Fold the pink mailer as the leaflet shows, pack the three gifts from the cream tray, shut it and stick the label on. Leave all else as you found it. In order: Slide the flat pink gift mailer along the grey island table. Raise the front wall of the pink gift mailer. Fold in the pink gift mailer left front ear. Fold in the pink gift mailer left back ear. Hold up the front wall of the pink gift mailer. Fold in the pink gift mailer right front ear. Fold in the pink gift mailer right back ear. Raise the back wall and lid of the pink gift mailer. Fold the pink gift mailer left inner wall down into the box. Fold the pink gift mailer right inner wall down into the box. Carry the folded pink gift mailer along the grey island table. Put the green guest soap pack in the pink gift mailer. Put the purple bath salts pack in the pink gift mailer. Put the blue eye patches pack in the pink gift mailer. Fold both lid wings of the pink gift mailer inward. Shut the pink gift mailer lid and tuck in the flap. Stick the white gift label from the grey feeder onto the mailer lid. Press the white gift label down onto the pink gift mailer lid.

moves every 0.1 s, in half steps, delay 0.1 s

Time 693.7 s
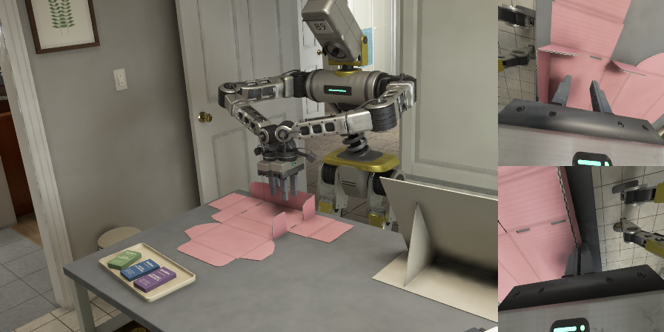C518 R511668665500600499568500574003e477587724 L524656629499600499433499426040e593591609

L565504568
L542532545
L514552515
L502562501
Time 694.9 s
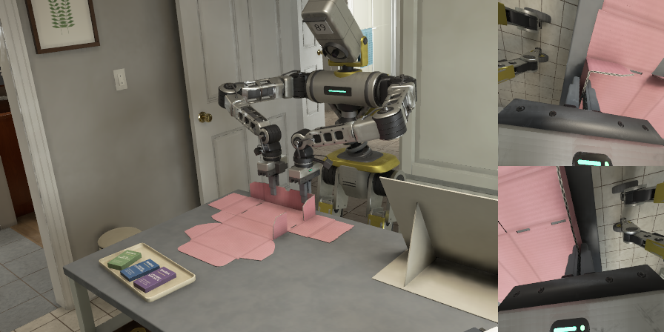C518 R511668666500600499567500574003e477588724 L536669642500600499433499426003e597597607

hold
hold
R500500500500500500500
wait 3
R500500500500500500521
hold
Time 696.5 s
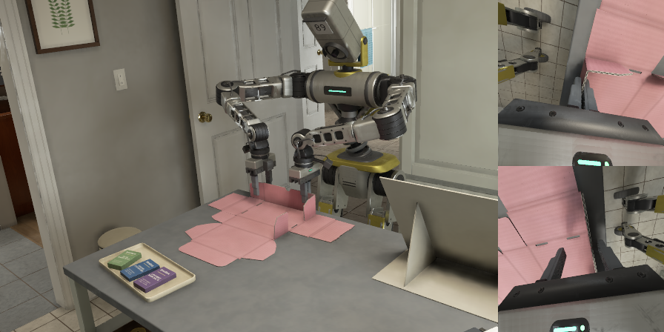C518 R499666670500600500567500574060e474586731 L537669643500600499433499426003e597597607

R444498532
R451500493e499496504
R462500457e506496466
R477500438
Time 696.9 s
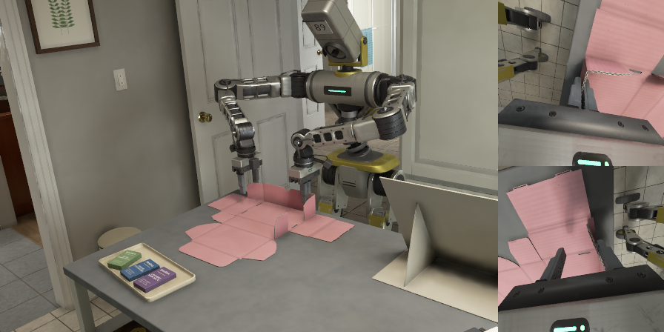C518 R488666673500600500567500574060e472586740 L536669643500600499434499425003e597597607

R494500433
R517500436
R537500445
R551498460
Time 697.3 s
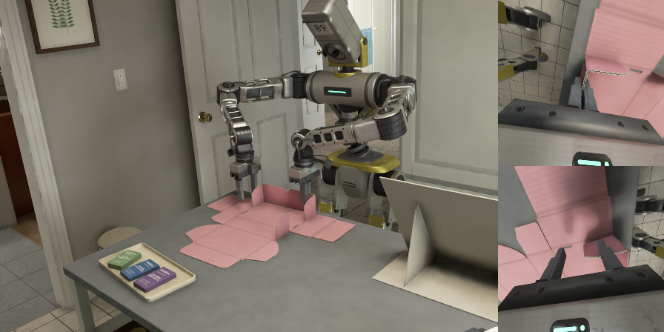C518 R489666659500600500567500574060e475587728 L536669642500600499434499425003e597597607

R559500477
R560500497e509494480
R550500508e505492489
R532500510
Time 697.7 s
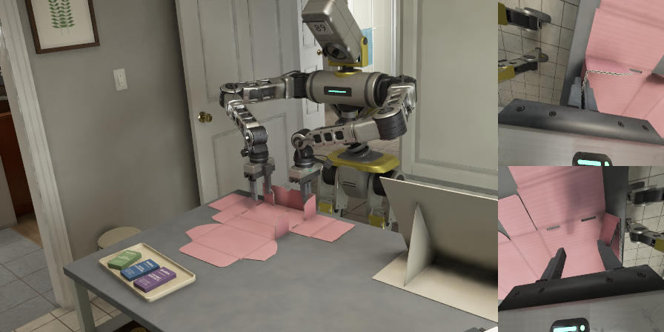C518 R501666656499600500567500574059e478587720 L537669643500600500433500426003e597597607

R518502510
hold
R497500491
R470500463
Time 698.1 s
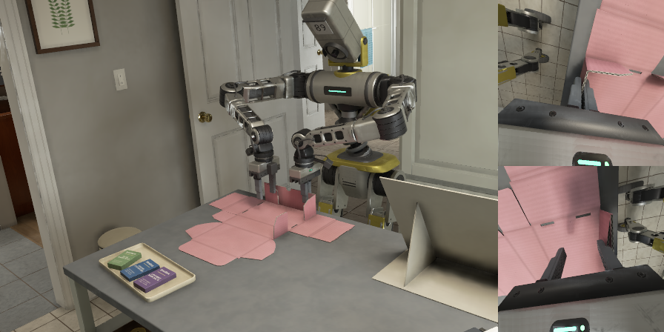C518 R504666657499600500567501574059e478587720 L537669643500600500432500427003e597597607

R446498441501500498460
R436498437501502498460
R436500452499514497460
R435504485500546490470e501510498
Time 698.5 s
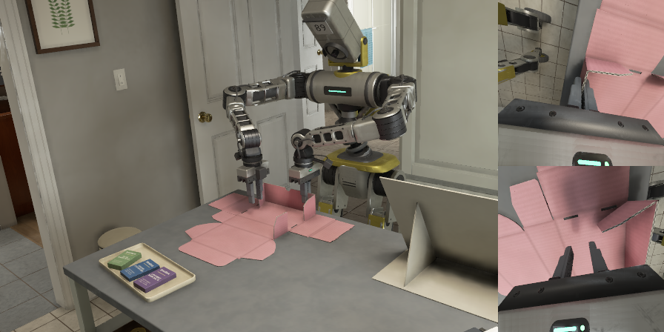C518 R493665645501600501569499573019e481589714 L536669643500600500433500426003e597597607

R434504511500572483500e488506521
R434504523499582480500
R437506525499584480500
R437506525502584479500
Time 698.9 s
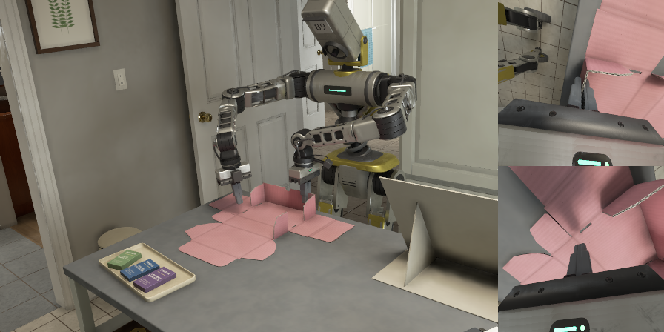C518 R479666647513599497595488529000e480592717 L536669643500600499433499426003e597597607

R435504524502582479500
R434504523499582480500e486508531
R435506524499582480500 L500500500503500502500
R437508522501578481500 L502496497508500506500
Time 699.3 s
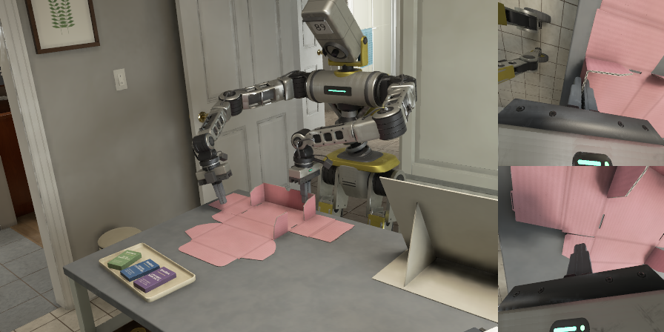C518 R465667652523596486591473468000e477595724 L536669643500600500433499426003e597597607

R448522520501564481500 L505494496512500511500
R464544517497534486500 L505494496513500513500
R480550511496510495500 L504494498511498512500
R499530497 L501496498507498507500
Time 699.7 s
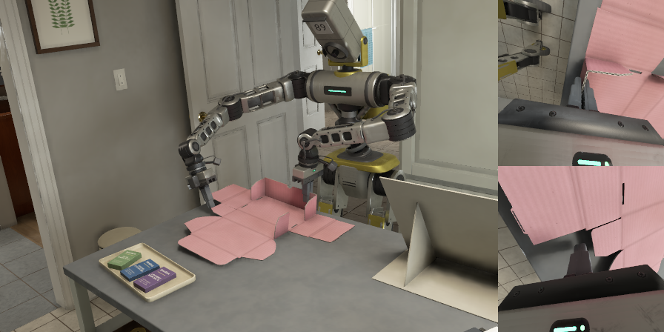C518 R455674657528593476569463437000e476600728 L537667642492599507433500426003e603598605

R510510490
R510502492500498500500
hold
hold
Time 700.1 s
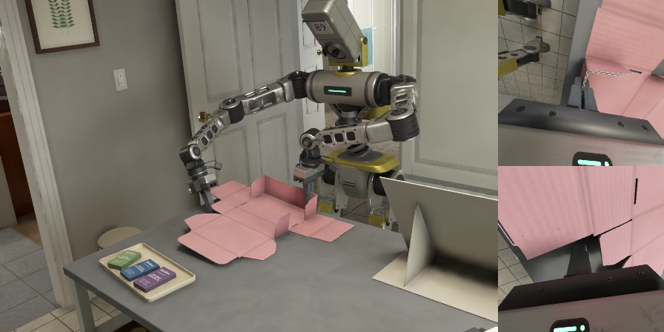C518 R456676655528593475569463438000e477603727 L537667642490599509433500426003e606598604

R518500484
R534500468
R528498473 L499504502496500495500
R513494487 L495506504492500490500
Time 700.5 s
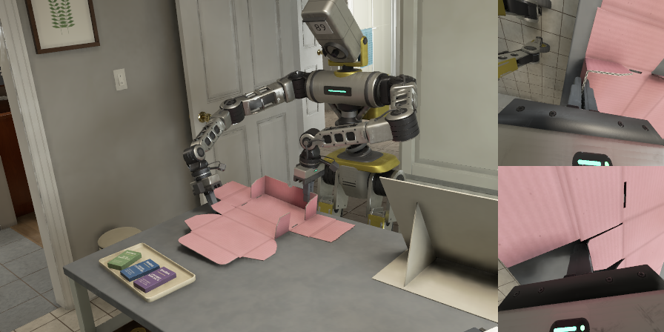C518 R460676651527593475569463438000e478603725 L538667641491599508434500425003e606598604

R510490492502500501500 L491506506489502488500
R511482491504500505500e497476493 L491506506490502490500
R517466485511500512500 L496504502493502496500
R523454480518500520500
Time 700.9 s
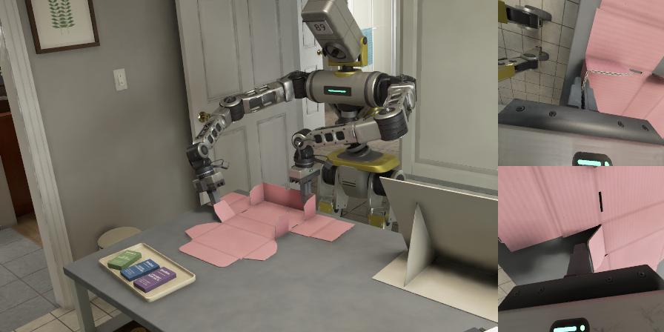C518 R462673649525594478570467437000e478601724 L536669643499600500433500425003e598598607

R531458473522500525500
R536470464524500526500
R541484460522500525500
R545498458518500520500
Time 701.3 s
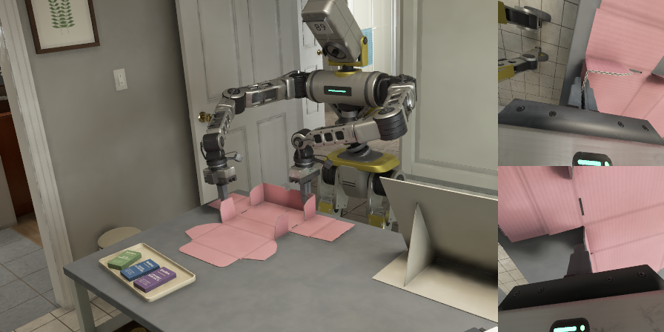C518 R470666643507600493574490433000e480592716 L536669643499600500433499425003e598597607

R544518460511500512500
R542536463
R532546471 L499500502501502498500
R521548480
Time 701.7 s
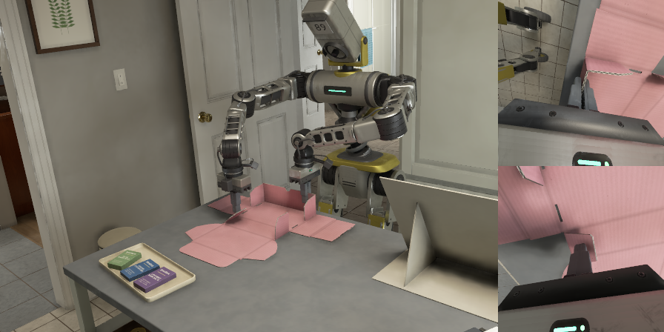C518 R479671635499600501574501433000e489593703 L537669642500600500433500425003e597597607

R511538491
R505524496
hold
R501508498e501498498
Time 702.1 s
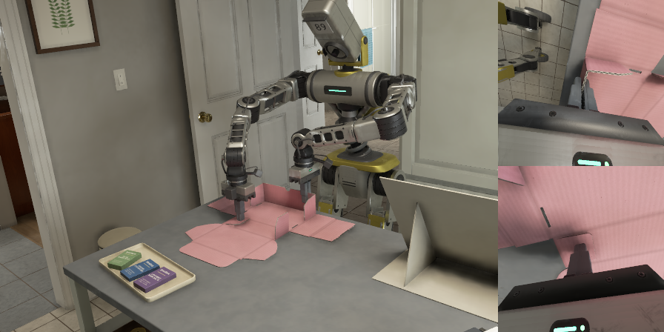C518 R481676633499600500574501433000e493598700 L537668643500600500433499425003e597597607

R499474497e493476503
R495434497e486456510
R491408499e483448510
R491410503500500500530e487450513 Le500500500
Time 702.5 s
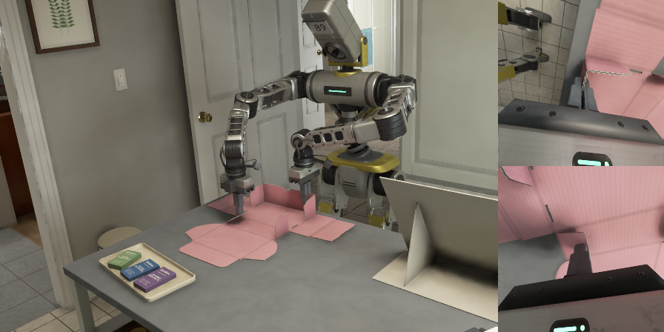C518 R480667632499600500574500433000e492593700 L536669643500600500433500426003e597597607

R480444511e486466517
R468478522
R462494525
R464496524
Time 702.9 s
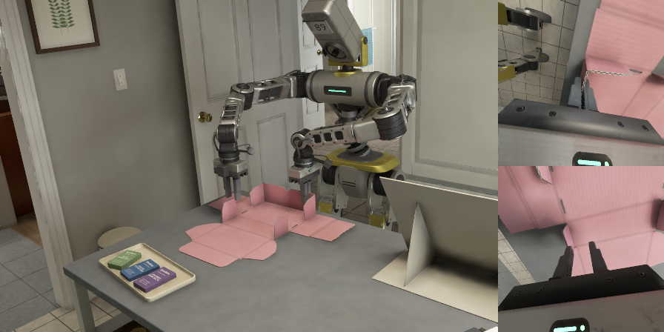C518 R475656635499600500574500433030e488586704 L536669643500600500433500426003e597597607

R478498514
R492500504
hold
hold
R502524501
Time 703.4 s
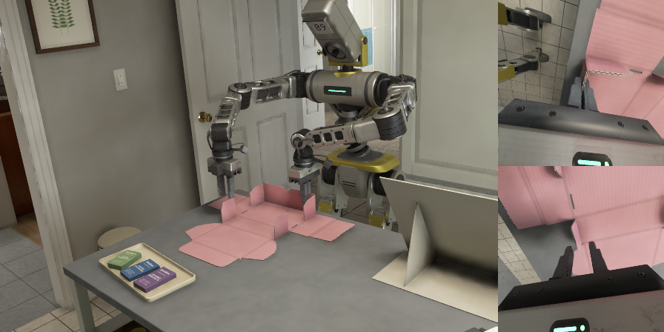C518 R471656638500600500574500433030e486586707 L536669643500600500433500426003e597597607

R500546500
R500556500
R500550500500500500496
R500532500
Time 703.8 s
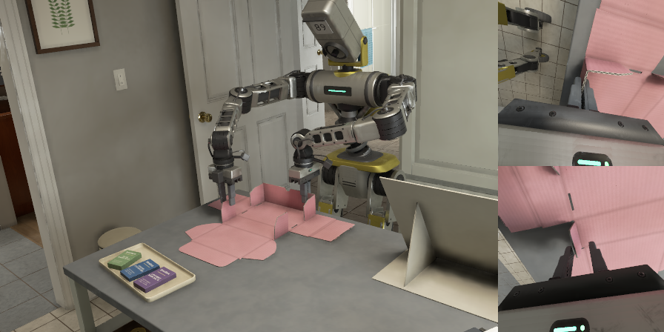C518 R471664638500600500574500433030e487590706 L536669643500600500433500426003e597597607

R500510500500500500496
R500500500
R500500500500500500496
hold
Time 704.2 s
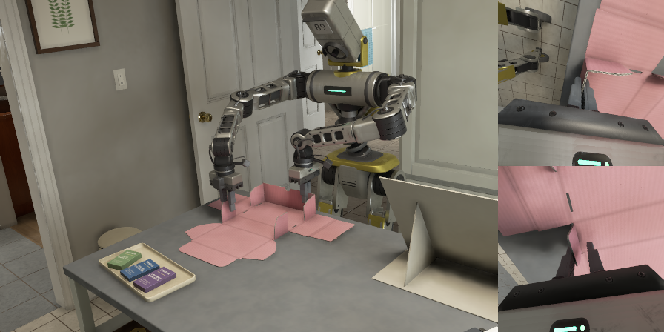C518 R471668638500600500574500433023e488593705 L536669643500600500433500426003e597597607

R500500500500500500496
hold
R500500500500500500496
hold
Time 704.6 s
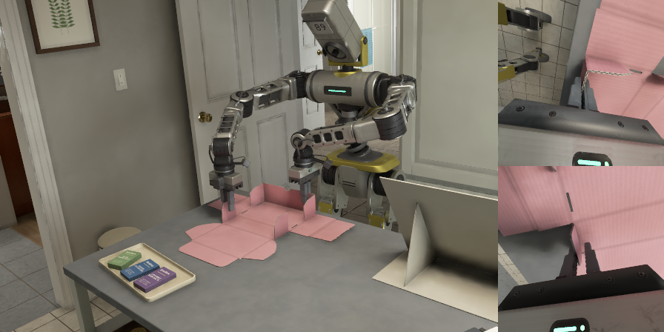C518 R471668638500600500574500433015e488593705 L536669643500600500433500426003e597597607

R500500500500500500497
hold
R500500500500500500497
hold
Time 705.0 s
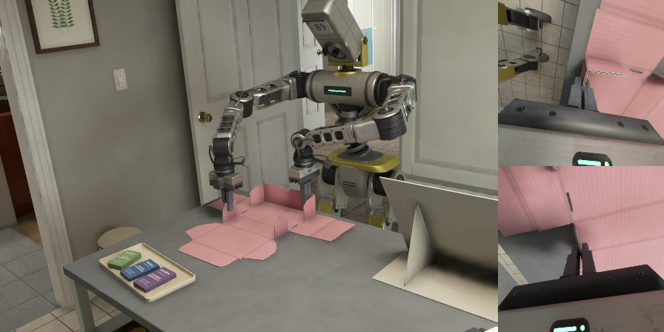C518 R471668638500600500574500433006e488593705 L536669643500600500433500426003e597597607

R506498499499500502500
R518490505495504514500e484468516
R530484513494506527500
R541484521490510532506
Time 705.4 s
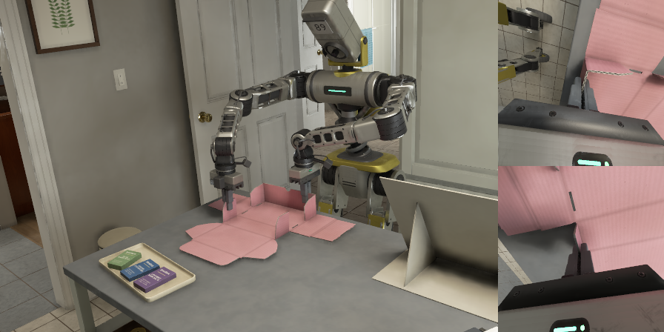C518 R471667639494600500574505432003e486590707 L537669643501600501433501426003e597597607

R548488525487514530500
R552496526485520526500
R554504524481524524500
R554514524476522518506e498498503
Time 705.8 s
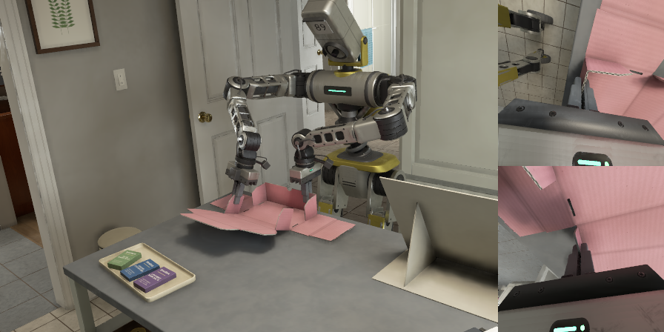C518 R477664644465594493563518424003e484580710 L538669643501600501432502427003e598597607

R550522527469518510500e487518515
R540530527467512506506
R535538524466506504500e483534525
R526542518477502499506e483548525 Le497502501
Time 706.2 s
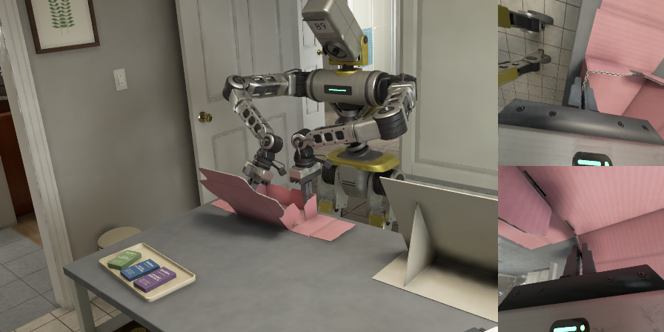C518 R485666649450584480550510414006e483580712 L538669643501600501432502427003e597597607

R519546511e488546514
R514544505
R515542503499498494506
R509528501
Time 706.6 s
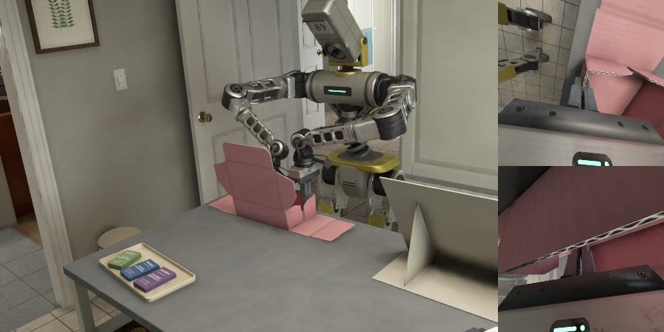C518 R489673652448581473549502413005e481588714 L537669643500600500433500426003e597597607

hold
hold
R503516499495498497506
hold
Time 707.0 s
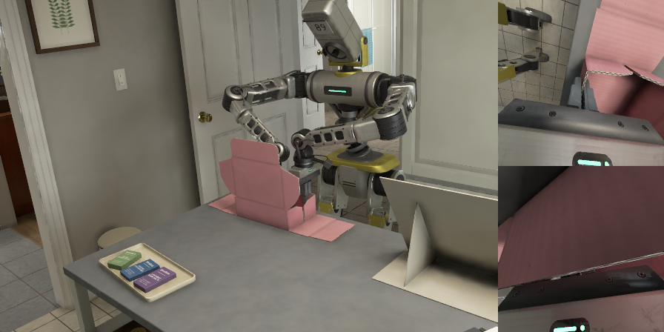C518 R490675652449582474549502413004e481589714 L537669643500600500433500426003e597597607

hold
R503516499497498498490 L498500499500500500521
hold
R504516498496498499500
hold
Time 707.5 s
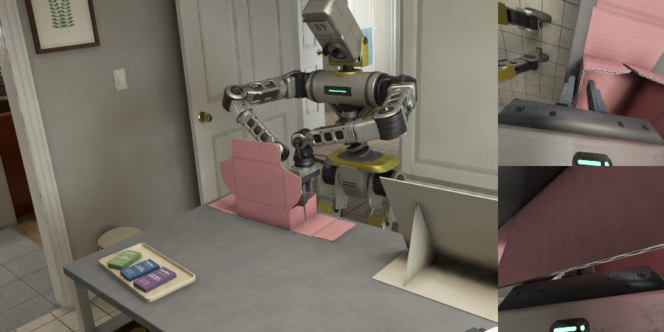C518 R490675653450582474549502413002e481589714 L537668643500600500433500426024e597597607

L500490500
L500466500
L498446499
L499438497
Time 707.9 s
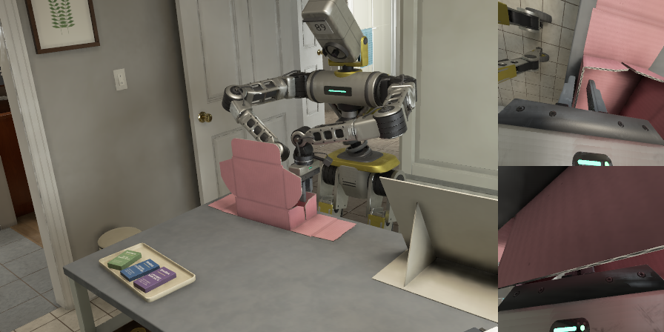C518 R490675653450582474549502413002e481589714 L537665643500600500433500426024e597596607

L510452482503486499476
L527482450510456500500
L541506426517434500500e586504474
L546514418519428501500
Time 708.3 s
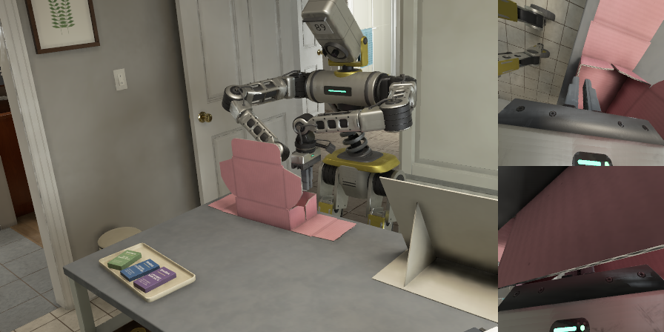C518 R490675653450582473549502413002e481589714 L539656638500600503444502417000e604592604

L543512418519426501500
R501516498 L543512418519426501500
L545512417519428501500
L545512417519428501500
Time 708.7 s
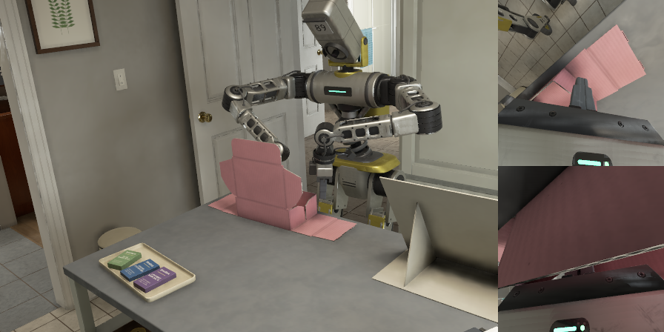C518 R490675653450582473549502413002e481589714 L549658621493599516497515401000e624594601

L542510417519426501500e569500506
L542510417517426500500
R501516498494498498500 L541518422516434501500
R501514498490498493500 L537534431513446502500
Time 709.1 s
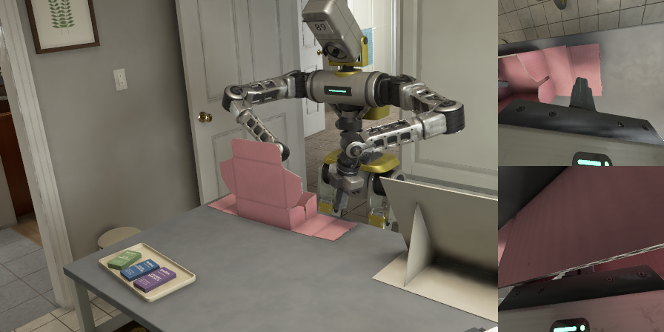C518 R490675653450582473549502413002e481589714 L559660603482596523549529417000e639595602

R501512498488498489500 L531552444510462500500
R501512498485498487500 L525574464
R501512498485498490500 L515572481500496500500
L497542501
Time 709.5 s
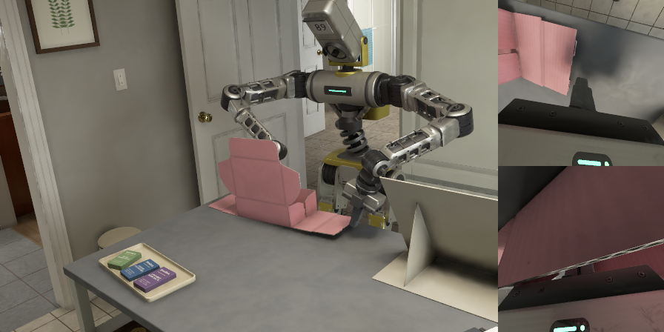C518 R490675653454584469549495413002e479589718 L567671591475594524570535437000e644599604

L480514515
R501516498494500498500 L465502530e477498494
R501516498496500499500 L466500532
R501516498499500504500 L478496519
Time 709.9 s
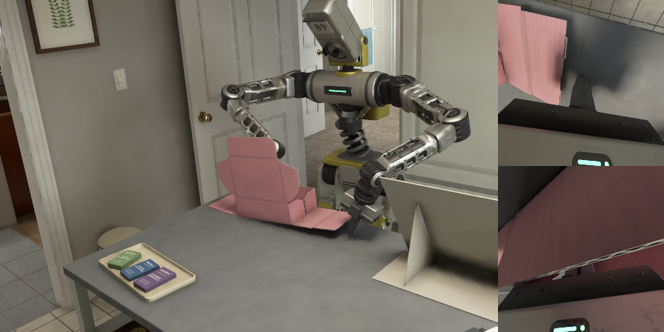C518 R490674653456584468550493413002e479589719 L564677593474594523570535437000e642601603

R501518498503500507500 L491492506
R501518498503500509500 L494484501
R501518498503500507500 L492468504
L485440512
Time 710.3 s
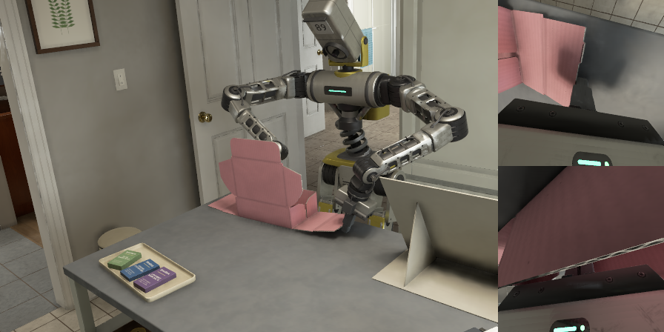C518 R490675652451583472550500413002e480590716 L561675596474594523570534437000e640600603

L477422520
L468420526
L459426535500500500520
L452436542e464474492
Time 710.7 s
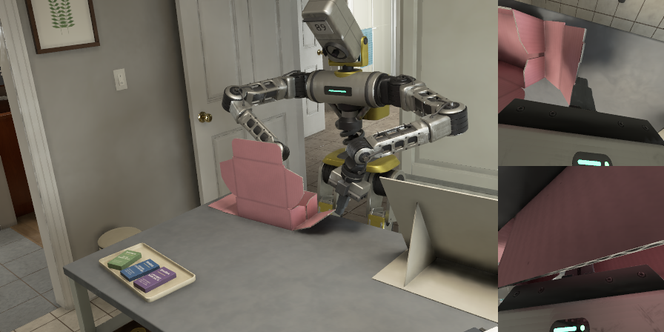C518 R490675652450582473550501413002e481590715 L556659600474594523570534437000e640596602

L445456549501502498540e454478493
L437484554501502498540
L436512555500500500540
L442540550500500500530
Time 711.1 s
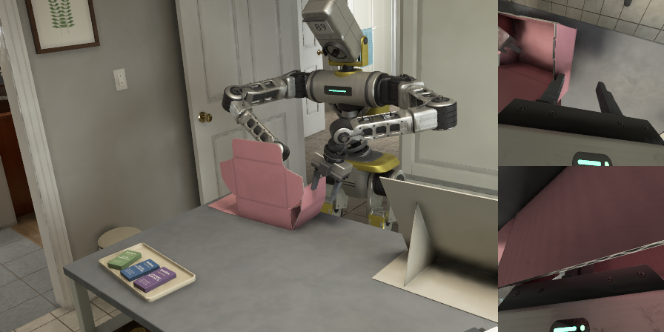C518 R490675652450582473550501413002e481590715 L545649611475594523570534437060e630592601

L456554540502500501500
L474552524503500502500
L489542509
L497526501
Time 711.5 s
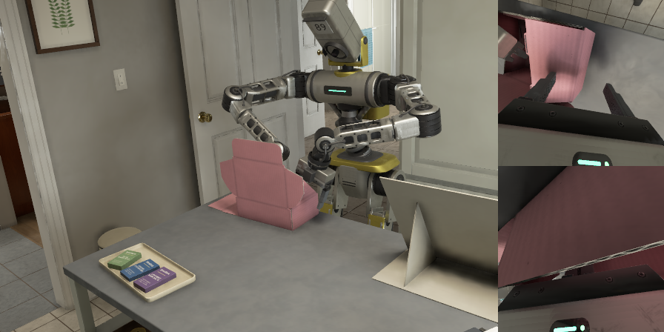C518 R490675652450582473550501413002e481590715 L535658619473593524569536437090e621597601

hold
hold
hold
L497506501500500500484
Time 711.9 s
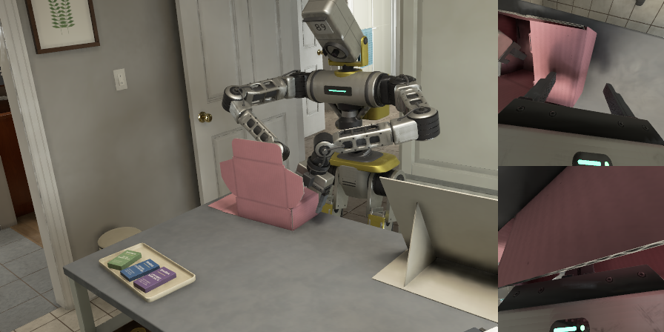C518 R490675652450582473550501413002e481590715 L534660620473593524569536438090e620598602

L493506507502500501468
L489506509
L489502509501500498485
L486498510498500496500e480490501
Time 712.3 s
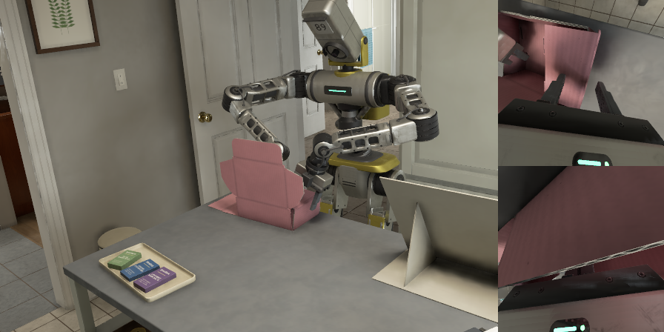C518 R490675652450582473550501413002e481590715 L532661622472593525569538438058e619599602

L486500510493500493500e472488503
L490516508487502484500e455486506
Re501502496 L496532502480502477500e444492511
L498538499475500473500e439492514
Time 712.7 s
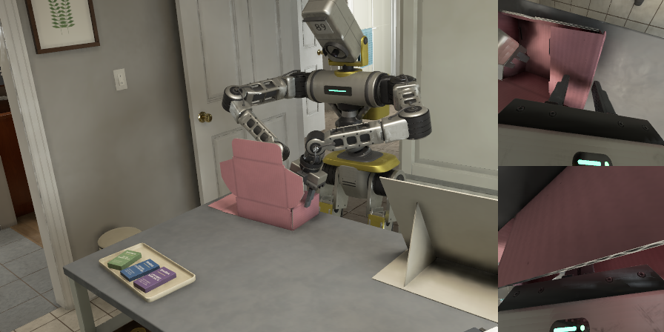C518 R490675652450582473550501413002e481590715 L530661624478595520571530436043e612596602

L499538497475500473500
L501538496480500477500
L502538497485500483500
L504534493
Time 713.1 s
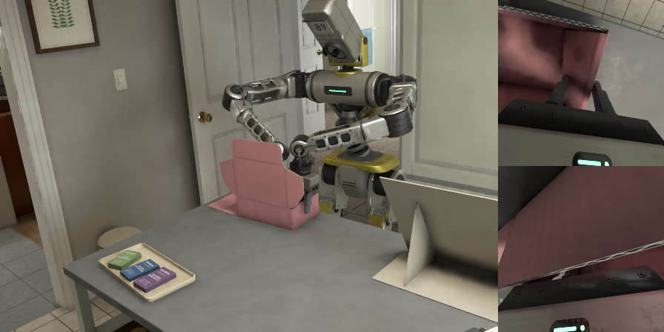C518 R490675652450582473550501413002e481589714 L530669624496600504574506433043e600595606

L506530492497500498500
L507520490
L507512493498500499483
L506506492
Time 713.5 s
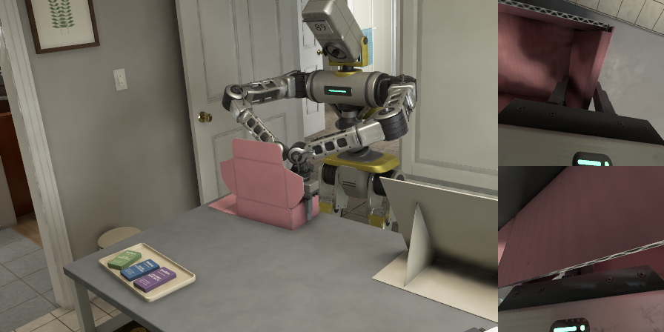C518 R490675652450582473550501413002e481589714 L531674623499600500574501433043e598598607

L509504487499500497500
L510504485499500497490
R493516503 L509504487498498496490
L507506490497500498490
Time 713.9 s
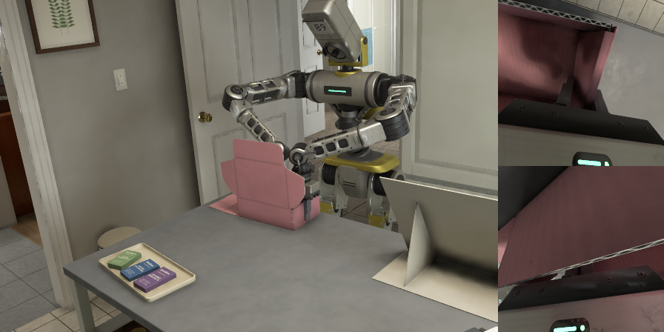C518 R491675652451583472550501414002e481589714 L531674623499600501574502433025e599598606

L506506492497500498490
L504506493497500498490
L504506493496502495491
L502508494496502495492
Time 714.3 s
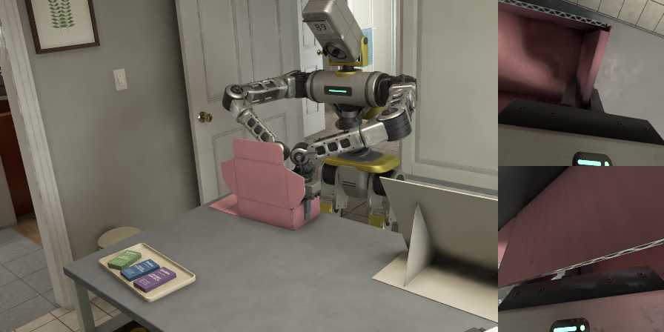C518 R491675652451583472550501414002e481589714 L532674622498600502575502434016e600598606

L501508496497502498493
L498508499498502499495
L498508499498502499495
L498508499498502499495
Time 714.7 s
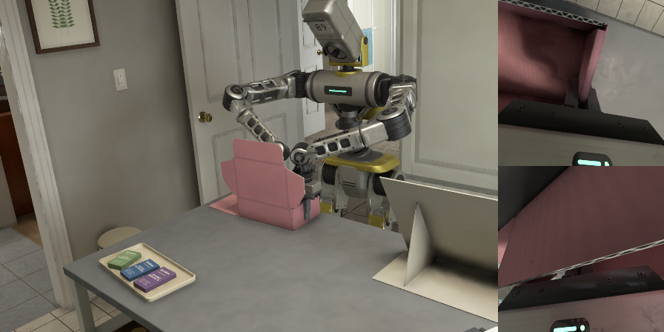C518 R491675652451583472550501414002e481589714 L533674622500600501575501434010e600598606

L498508499500502500508
L497512501
L497514501500504500500
L497518501
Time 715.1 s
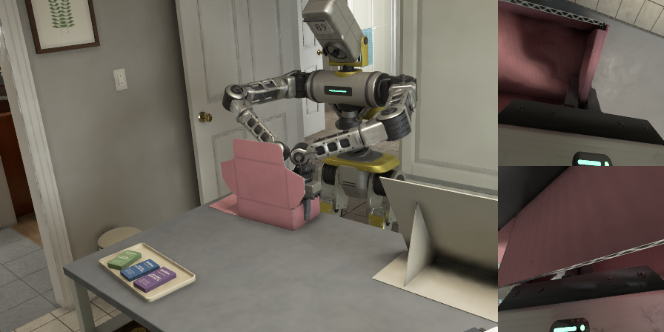C518 R491675652451583472550501414002e481589714 L533674621500600500575500434010e600598606

L497520501
L497522501
L499520502
L499518502
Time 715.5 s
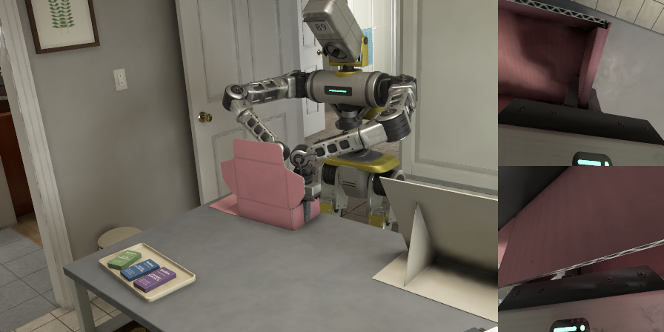C518 R491675652451582472550501414002e481589714 L532676621500600500574500433010e599599607

hold
L499512502500500500508
hold
L499510502
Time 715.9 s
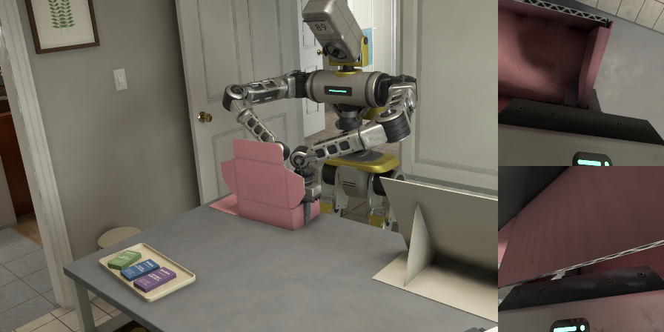C518 R491675652451582472550501414002e481589714 L532677621499600500575500433010e599599607

L499508502501502498500
hold
hold
R498502499500500500500
hold
